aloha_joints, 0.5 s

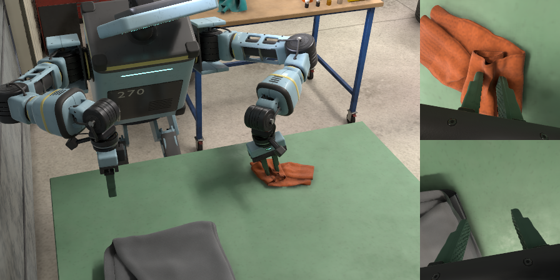R joints 133 33 -89 83 95 -95 -36, 597 -195 164, 9 -1 -100, -99 6 -9, 61. L joints 136 48 -116 105 87 -84 53, 515 312 27, 2 24 -97, -3 -97 -24, 21. Torso joints 349. Base. Camera 1702 -267 1091, -77 24 -59, 30 95 0
[2.379, 0.838, -2.022, 1.826, 1.523, -1.475, 0.929, 0.19, 2.318, 0.576, -1.555, 1.446, 1.650, -1.665, -0.633, 0.55, 0.349, 0.000, 0.000, 0.000]

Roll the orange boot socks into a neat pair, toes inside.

[2.372, 0.794, -2.055, 1.823, 1.475, -1.518, 0.971, 0.11, 2.313, 0.574, -1.557, 1.444, 1.648, -1.661, -0.633, 0.55, 0.352, 0.000, 0.000, 0.000]
